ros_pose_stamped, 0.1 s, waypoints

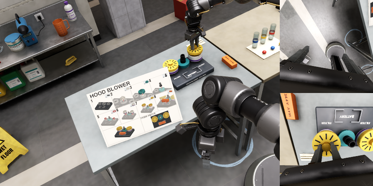R 652 -420 139, 0 0 -100, 54 84 0, 26. L 480 365 318, 0 0 -100, 0 -100 0, 110. Base. Camera 431 816 1100, 33 -62 -71, -94 -29 -19
right_pose: {position: {x: 0.6519, y: -0.4196, z: 0.1390}, orientation: {x: 0.281, y: 0.960, z: 0.002, w: 0.001}}
right_gripper: {position: 0.0262}
left_pose: {position: {x: 0.4803, y: 0.3651, z: 0.3185}, orientation: {x: 1.000, y: 0.000, z: 0.000, w: 0.000}}
left_gripper: {position: 0.1100}
base: {forward: 0.0000, left: 0.0000, turn_left: 0.000}

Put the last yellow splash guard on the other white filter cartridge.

right_pose: {position: {x: 0.6514, y: -0.4184, z: 0.1220}, orientation: {x: 0.282, y: 0.959, z: 0.002, w: 0.001}}
right_gripper: {position: 0.0002}
left_pose: {position: {x: 0.4801, y: 0.3654, z: 0.3184}, orientation: {x: 1.000, y: 0.000, z: 0.000, w: 0.000}}
base: {forward: -0.0012, left: 0.0000, turn_left: 0.000}
